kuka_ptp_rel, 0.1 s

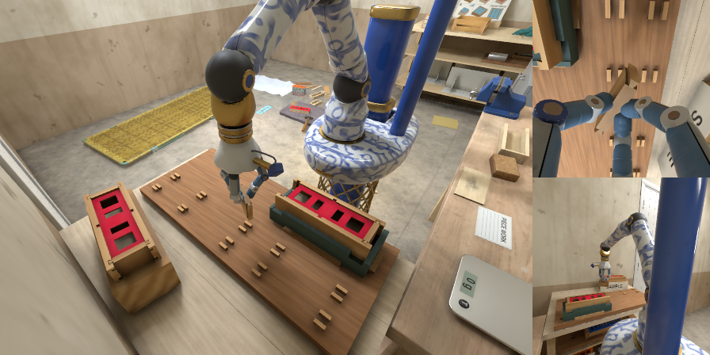R joints 10 31 16 86 -9 64 37, 567 13 163, 0 0 -100, 88 -48 0, 5, tips 0 -17 145, 4 5 144, -6 5 142. Torso joints 533. Base. Camera 824 308 544, -57 -50 -65, -65 76 -1

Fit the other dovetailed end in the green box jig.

PTP_REL {A1 -0.60, A2 -1.70, A3 -0.76, A4 2.10, A5 0.71, A6 -0.69, A7 3.83}
GRIP(14.8)
